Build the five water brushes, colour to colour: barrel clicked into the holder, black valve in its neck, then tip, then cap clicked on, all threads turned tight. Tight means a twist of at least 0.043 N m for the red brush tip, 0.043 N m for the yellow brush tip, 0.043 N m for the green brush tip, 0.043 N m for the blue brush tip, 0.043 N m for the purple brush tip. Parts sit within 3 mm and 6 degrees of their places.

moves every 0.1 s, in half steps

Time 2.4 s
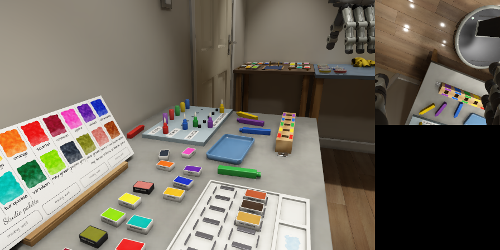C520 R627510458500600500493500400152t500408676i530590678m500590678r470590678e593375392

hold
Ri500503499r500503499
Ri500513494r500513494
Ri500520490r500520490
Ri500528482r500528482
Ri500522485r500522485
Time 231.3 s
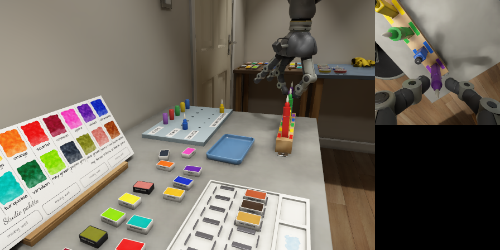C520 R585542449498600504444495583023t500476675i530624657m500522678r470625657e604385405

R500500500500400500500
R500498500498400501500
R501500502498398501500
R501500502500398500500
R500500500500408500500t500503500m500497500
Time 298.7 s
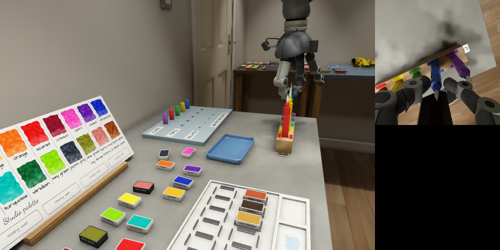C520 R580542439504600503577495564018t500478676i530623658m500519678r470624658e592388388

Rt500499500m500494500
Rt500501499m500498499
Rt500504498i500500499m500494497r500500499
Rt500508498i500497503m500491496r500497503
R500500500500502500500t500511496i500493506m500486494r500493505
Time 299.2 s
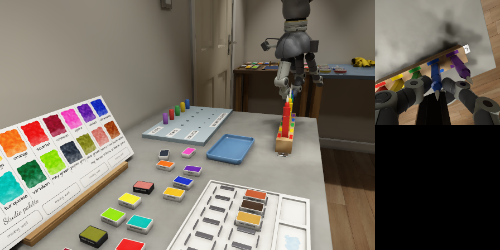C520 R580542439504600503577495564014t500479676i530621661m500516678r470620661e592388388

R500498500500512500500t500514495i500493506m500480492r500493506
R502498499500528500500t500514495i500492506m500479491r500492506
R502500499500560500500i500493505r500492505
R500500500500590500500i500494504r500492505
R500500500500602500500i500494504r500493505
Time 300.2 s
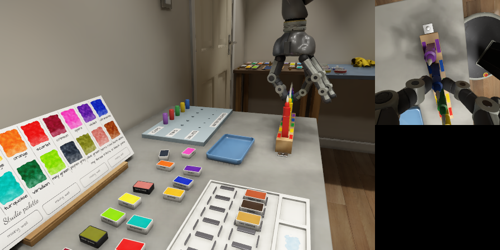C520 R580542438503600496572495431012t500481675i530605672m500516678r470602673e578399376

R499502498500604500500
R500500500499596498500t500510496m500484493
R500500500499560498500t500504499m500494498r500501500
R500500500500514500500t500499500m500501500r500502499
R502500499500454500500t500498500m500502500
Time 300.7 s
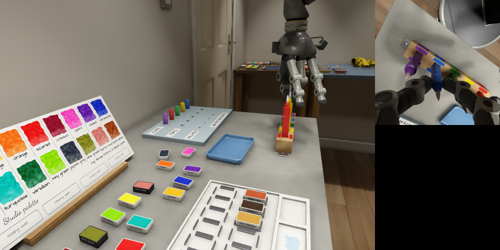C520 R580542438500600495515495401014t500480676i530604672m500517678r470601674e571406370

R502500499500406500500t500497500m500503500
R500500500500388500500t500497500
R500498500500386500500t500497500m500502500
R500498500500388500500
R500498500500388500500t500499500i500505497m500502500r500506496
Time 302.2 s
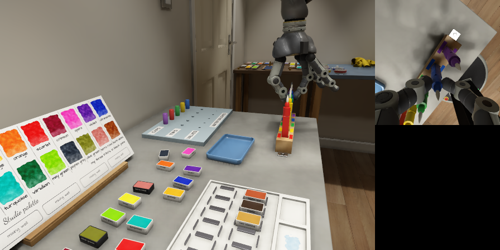C520 R580542439505600500600495504012t500480676i530619662m500516678r470619662e585393382

R499502498500602500500t500511495i500492506m500482492r500491507
R499502498500604500500t500513495i500492506m500480491r500493505
R500500500500604500500i500492505m500479491r500495503
R500500500500604500500t500513495i500492505
R500502500500604500500r500496502
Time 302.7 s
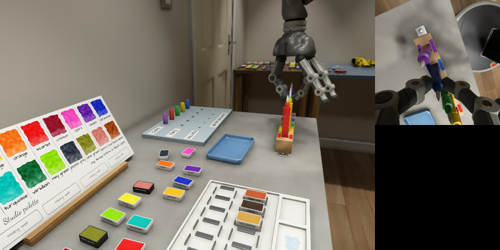C520 R580543438503600495557495418012t500481675i530606671m500516678r470608670e575401374

R500500500500596500500t500510496i500497502m500484493r500497502
R500500500500560500500t500503499i500501499m500494498r500500501
R500500500500514500500t500499500i500503498m500501500r500502499
R500500500500456500500t500498500m500502500
R500500500500410500500t500497500m500503500
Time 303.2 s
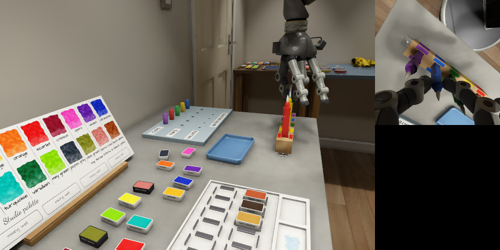C520 R580543438501600495528495404015t500479676i530606671m500518678r470608670e572405371

R501498502500394500500t500496500m500503500
R502498501500392500500
R500498500500392500500t500499500i500505497m500503500r500504497
R500500500500394500500i500511493r500510493
R500500500500394500500i500513490r500511491
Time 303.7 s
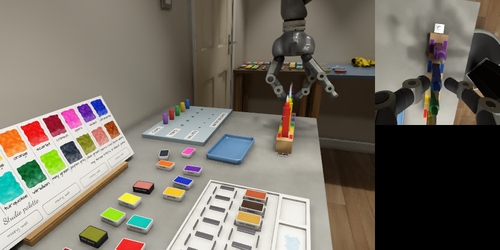C520 R580543438505600498597495475022t500476676i530612668m500521678r470612667e582395379

R500498500500402500500t500504500i500513489m500495500r500513489
R500498500500440500500t500505500
hold
R500500500500502500500t500499500m500495500
R502500499500508500500t500501500m500499500r500505495
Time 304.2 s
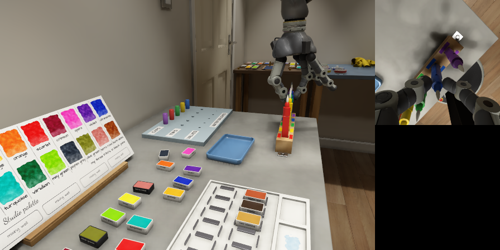C520 R580542439505600501598495521015t500479676i530624657m500518679r470620661e587391383

R502500499500514500500t500506498i500498502m500491496r500503497
R500502500500526500500t500512496i500495504m500484493r500499500
R500502500500556500500t500516494i500493506m500479490r500496503
R500500500498586501500i500492506m500480491r500495504
R499502498500600500500i500492506m500479491r500496503
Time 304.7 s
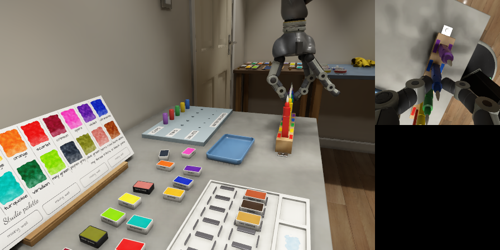C520 R581543438505600498598495479012t500481676i530618662m500515678r470612667e582395380

R500502500500604500500i500492506r500497502
R499500498500604500500i500492505
R498500499500594500500i500492505r500499501
R498500499500558500500i500492505
Ri500492504
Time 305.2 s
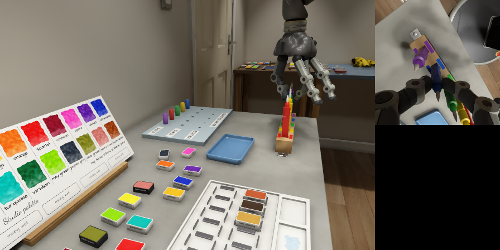C520 R580543438502600495548495413011t500481675i530606670m500516678r470607671e574403373

Ri500492504
Ri500493504
R498502499500502500500
R498502499500522500500i500495503
R498500499500542500500
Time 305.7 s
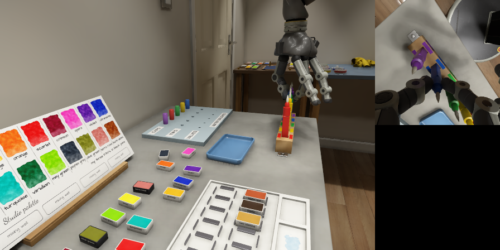C520 R581543438502600495540495409011t500481675i530597675m500515678r470608670e573404372

R498500499500544500500
R498502499500536500500
R498500499501522502500
R500500500
hold
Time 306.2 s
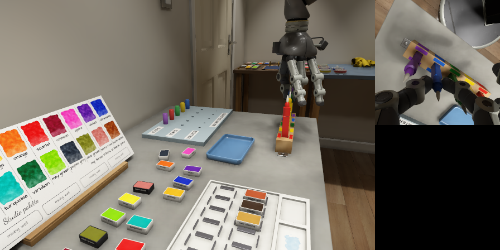C520 R580543438500600495514495401011t500481675i530595676m500516678r470608670e571406370

hold
Rt500510496m500484493
R500500500500498500500t500503499m500494498
Rt500499500m500501500
R500498500500502500500t500498500m500502500
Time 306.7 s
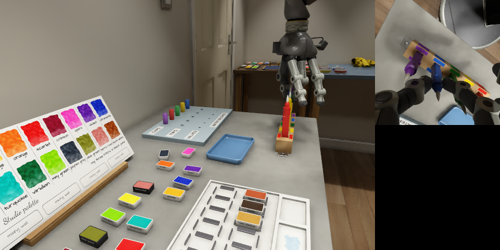C520 R580543438500600495516495401014t500480676i530595676m500517678r470608670e571406370

R500480500t500497500m500503500
R498458501t500496500m500504500
R488440508499496498500t500496500i500515492m500505500r500508494
R470436519499488498500i500520489
R442456536501476498500t500497500i500520488m500503500r500509493
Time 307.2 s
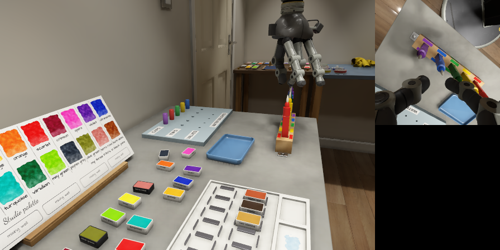C520 R575529441501600495521495402025t500475676i530610668m500523678r470614666e577400366

R418480547501466496500i500516489m500502500r500510492
R408498548501464496500i500511491r500509493
R407508545499464496500
R408514540499462498500i500504496
R407518536499462498500r500502498
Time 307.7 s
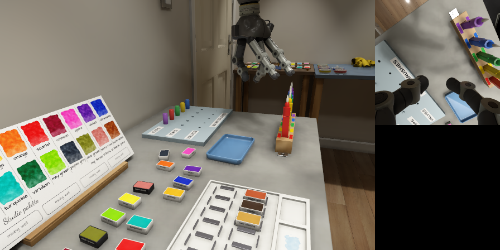C520 R550530453507600496554493416028t500473676i530623658m500524678r470622659e569409374

R405520531499464498500
R406524526500464500500i500501499r500503497
R407528524498462501500
R404530522498462501500
R403530519498464501500
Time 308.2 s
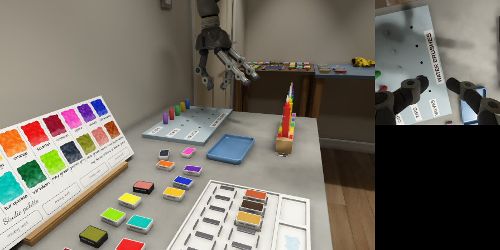C520 R524538460511599497579489440028t500473676i530624657m500524678r470622659e560423384

R402532515499464502500
R402534515497462505500
R402534515497462505500
R402534515498464507500
R406532514498466509500
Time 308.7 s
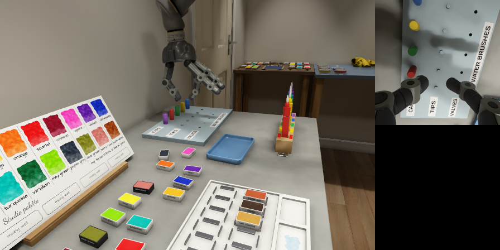C520 R497547464509600497595490472028t500473676i530624657m500524678r470622659e554441397

R425528514501472510500
R449524511501480510500
R475512506
hold
R500498500501500502500
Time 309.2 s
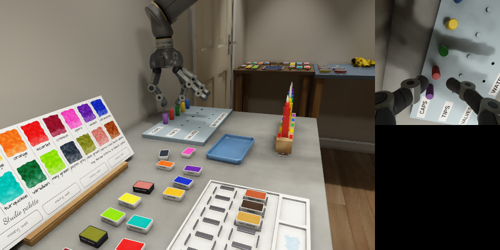C520 R487551466505600498598495483028t500473676i530624657m500524678r470622659e554451405

hold
R500502500
R500512500
R500522500
R500530500
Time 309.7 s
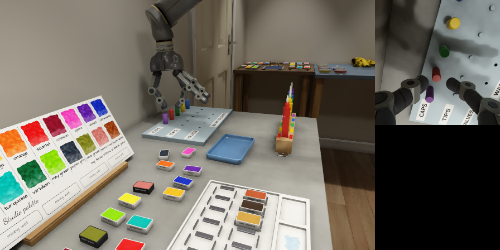C520 R487554466505600499598495484028t500473676i530624657m500524678r470622659e554453405

R500532500t500503500m500497500r500503498
R502528499t500507498i500498502m500489497r500501499
R500516500t500503500i500501500m500497500r500502498
R500506500t500509497i500498502m500487495r500499501
Rt500499501i500501499m500503501r500501499
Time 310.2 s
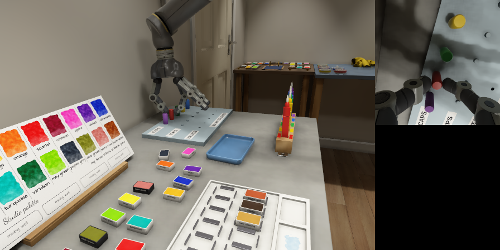C520 R487559466505600499598495483013t500479675i530624658m500516676r470624658e553456405

Rr500501499
R500500500502500499500i500501499m500506502
Rm500503501
hold
Rt500504500m500496500
Rt500505500m500495500
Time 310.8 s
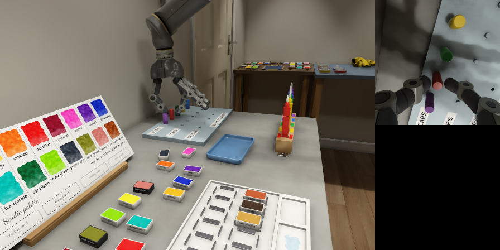C520 R487559466505600499598495483020t500477676i530625657m500521678r470625657e553456405

R502500499500498500500t500505500
Rt500505500m500495500
R500496500500502500500t500505498i500499501m500491497r500499501
R505482503500504500500t500517492i500494505m500473487r500494505
R514466504500506500500t500527485i500493506m500458474r500493506
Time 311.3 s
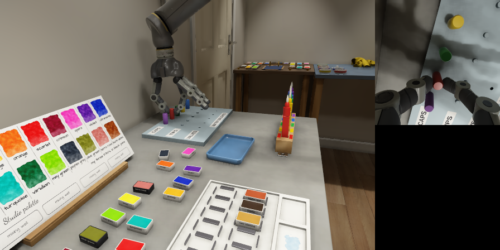C520 R488558466505600499598495483011t500482676i530623658m500516678r470623658e553455404

R539450505498514501500t500530483i500492506m500455471r500493506
R564442504498522501500t500530484i500492506m500455471r500492506
R579440491498524501500i500492506r500492506
R583446471496522499500t500529485i500492505r500492506
R582454453495516497500i500492505r500492505e519422446
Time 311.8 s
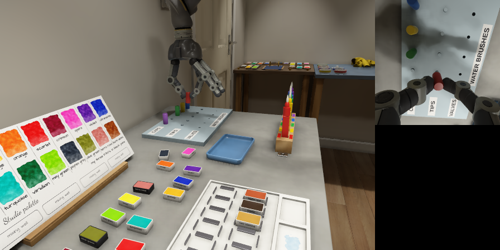C520 R505543464503600497594496465009t500484675i530611667m500516677r470612667e557433396

R578460441494510495500i500492505r500492505
R574462432494504495500i500492505r500494504
R570464427494502495500i500492505r500493504
R569468425496498495500i500492504r500495502
R567472424497496497500r500498501
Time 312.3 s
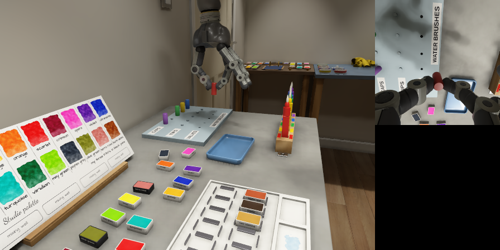C520 R525533446505600493592493461009t500484675i530599674m500516677r470601674e566412380

R566474420497494497500r500498501
R568474421499492496500i500497501r500496502
R569474423501490498500r500497501
R569476423502488499500
R573478424502486499500r500498501
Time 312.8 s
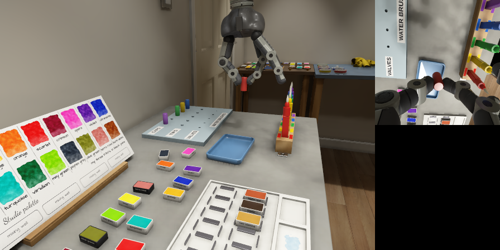C520 R544526424505600494595493469009t500484675i530594676m500516677r470597675e583395366

R577482429504486499500
R580484432504484499500
R577488437504484499500
R560498455504488499500e570466496
R538506472504492499500e542478508
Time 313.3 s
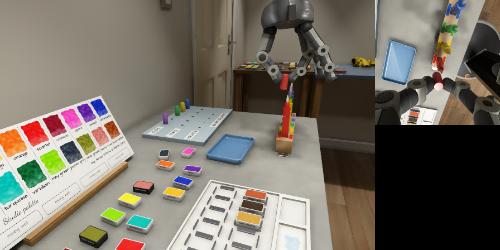C520 R564523407505600498598495482009t500484675i530594676m500516677r470596676e606381360

R516506489e519490509
R503502497e503498503
Re498500499
hold
hold
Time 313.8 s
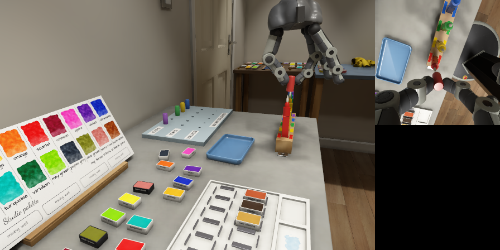C520 R566524405505600499598494483009t500484675i530594676m500516677r470596676e609380361

R495500506496500493500
R491502511490500488500
hold
R497502505
hold
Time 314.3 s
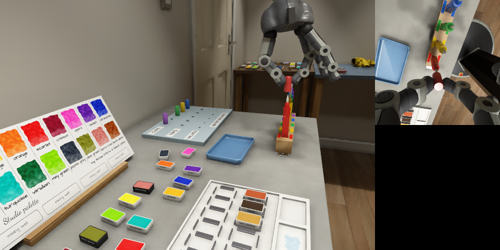C520 R565524407511599495598488483009t500484675i530594676m500516677r470595676e603383361

hold
R499512498
R501526498502498499500
R502534499
R500534500500500500500
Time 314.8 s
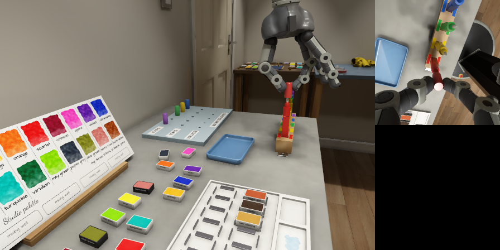C520 R565529407511599496598488484009t500484675i530594676m500516677r470595676e599385361

R500528500
R500522500
R501512498
hold
hold
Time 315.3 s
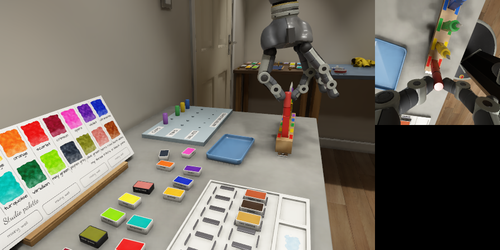C520 R565534406511599496598488484009t500484675i530594676m500516677r470595676e594387361

R501502498502500501500
R502506493505500503500
R504512493505500503500
R503518497
R502524499
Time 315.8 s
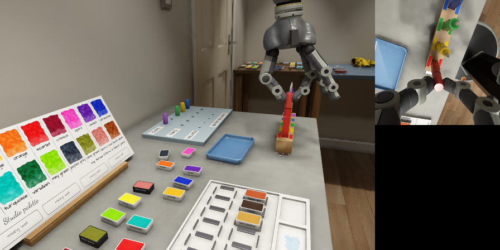C520 R565535405509600499598491484009t500484674i530594676m500516677r470595676e595387360

R500526500
R500520500
hold
R502502499
hold
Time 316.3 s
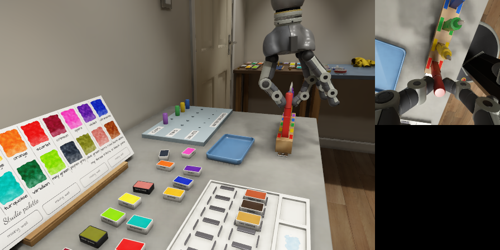C520 R565538405510600499598490484009t500484674i530594676m500516677r470595676e593389360

hold
hold
hold
hold
hold
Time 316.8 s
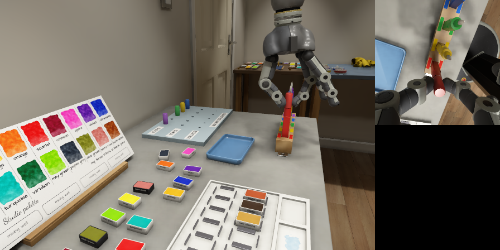C520 R565538405510600499598490484009t500484674i530594676m500516677r470595676e593389360

hold
hold
hold
hold
hold
hold
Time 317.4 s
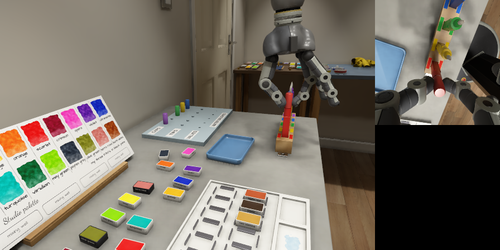C520 R565538405510600499598490484009t500484674i530594676m500516677r470595676e593389360

hold
hold
hold
hold
hold
hold
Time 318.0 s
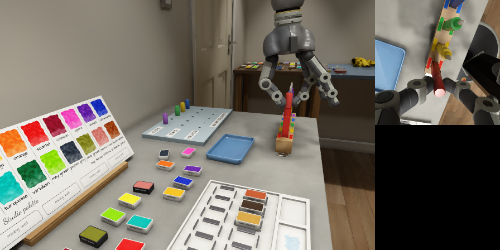C520 R565538405510600499598490484009t500484674i530594676m500516677r470595676e593389360

hold
hold
hold
hold
hold
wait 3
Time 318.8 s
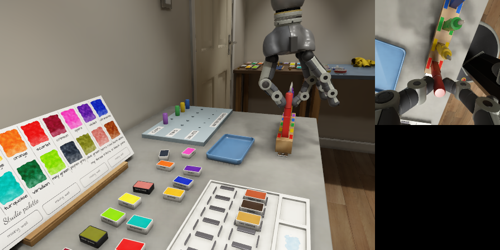C520 R565538405510600499598490484009t500484674i530594676m500516677r470595676e593389360

hold
hold
hold
hold
hold
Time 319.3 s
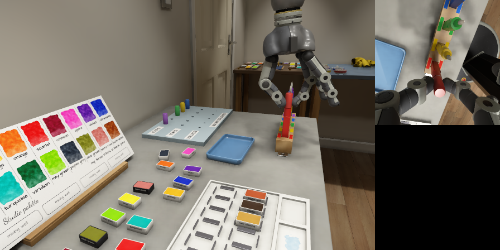C520 R565538405510600499598490484009t500484674i530594676m500516677r470595676e593389360

hold
hold
hold
hold
hold
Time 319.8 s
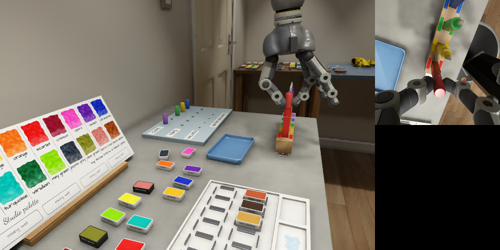C520 R565538405510600499598490484009t500484674i530594676m500516677r470595676e593389360

hold
hold
hold
hold
hold
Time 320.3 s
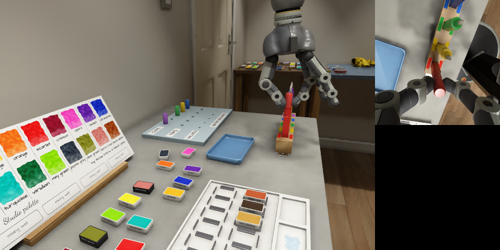C520 R565538405510600498598490484009t500484674i530594676m500516677r470595676e593389360

hold
hold
hold
hold
hold
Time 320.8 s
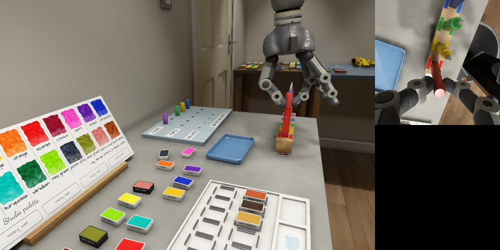C520 R565538405510600498598490484009t500484674i530594676m500516677r470595676e592389360

hold
hold
hold
hold
hold
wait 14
